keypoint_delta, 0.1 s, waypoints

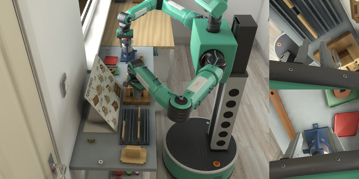R -75 1039 1788, 0 100 0, -100 0 4, 50. L 2 1065 1267, 1 100 2, -65 -1 76, 23. Base. Camera 1219, -1 63 78, 100 1 0

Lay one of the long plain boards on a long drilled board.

R500500501500501501500501499 L505536423487499486508499511 B500500500
